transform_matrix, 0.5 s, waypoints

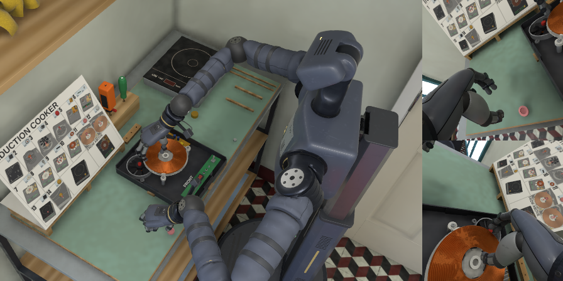R 548 1 916, 1 2 -100, 75 67 2, 51, tips 15 13 124, 24 79 125, 5 79 125, -10 42 57, -22 41 52. L 438 264 925, 0 0 -100, -100 4 0, 43, tips 15 -17 125, 23 -77 126, 6 -73 125, -10 -40 66, -22 -39 59. Base. Camera 209 910 2253, 9 -61 -79, -96 -25 8
right matrix: -0.667 0.745 0.009 0.548 0.745 0.667 0.024 0.001 0.012 0.023 -1.000 0.916; gripper: 0.051; thumb: 0.015 0.013 0.124; index: 0.024 0.079 0.125; middle: 0.005 0.079 0.125; ring: -0.010 0.042 0.057; little: -0.022 0.041 0.052
left matrix: -0.037 -0.999 -0.001 0.438 -0.999 0.037 0.004 0.264 -0.004 0.002 -1.000 0.925; gripper: 0.043; thumb: 0.015 -0.017 0.125; index: 0.023 -0.077 0.126; middle: 0.006 -0.073 0.125; ring: -0.010 -0.040 0.066; little: -0.022 -0.039 0.059
base: 0.000 0.000 0.000

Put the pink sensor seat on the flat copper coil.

right matrix: -0.429 0.903 0.006 0.527 0.903 0.429 0.018 -0.118 0.014 0.013 -1.000 0.946; gripper: 0.049; thumb: 0.015 0.014 0.124; index: 0.024 0.078 0.125; middle: 0.005 0.078 0.125; ring: -0.010 0.041 0.063; little: -0.021 0.039 0.059
left matrix: -0.098 -0.995 -0.009 0.410 -0.995 0.098 0.001 0.236 0.000 0.009 -1.000 0.895; gripper: 0.027; thumb: 0.015 -0.026 0.124; index: 0.023 -0.066 0.125; middle: 0.006 -0.066 0.125; little: -0.021 -0.040 0.059
